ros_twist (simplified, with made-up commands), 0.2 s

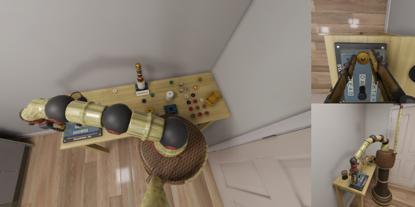R 739 370 91, -1 -1 -100, 80 -60 0, 36. Camera 21 150 1070, 26 -35 -90, -79 -62 1

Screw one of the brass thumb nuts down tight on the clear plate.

twist: {linear: {x: 0.004, y: -0.001, z: -0.001}, angular: {x: 0.01, y: 0.01, z: -0.65}}
gripper: {position: 0.048}
